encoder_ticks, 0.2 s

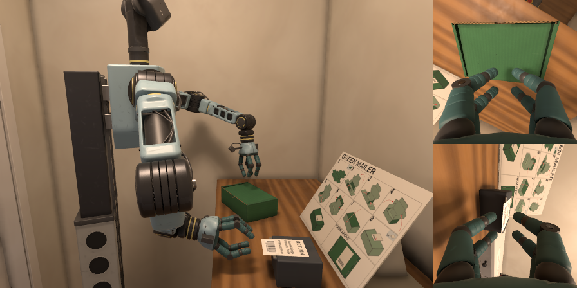R joints -5 60 -81 116 -69 -95 121, 292 -297 869, 92 -34 -21, 23 1 97, 26, tips 19 -21 131, 19 21 131, -19 21 131, -19 -21 131. L joints 81 34 -101 93 86 -66 -23, 483 88 926, 2 -17 -98, -12 98 -17, 22, tips 18 19 131, 19 -19 131, -19 -19 131, -19 19 131. Torso joints 780. Base. Camera 19 -887 1260, 30 94 -19, 95 -31 -1
1993,2726,1124,3373,1266,967,3420,26,19,-21,131,19,21,131,-19,21,131,-19,-21,131,2973,2438,904,3108,3022,1300,1781,22,18,19,131,19,-19,131,-19,-19,131,-19,19,131,780,0,0,2048

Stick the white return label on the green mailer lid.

1987,2719,1142,3358,1283,952,3487,27,19,-21,131,19,22,131,-19,21,131,-19,-21,131,2972,2438,903,3109,3021,1301,1782,22,18,19,131,19,-19,131,-19,-20,131,-19,19,131,780,0,0,2048
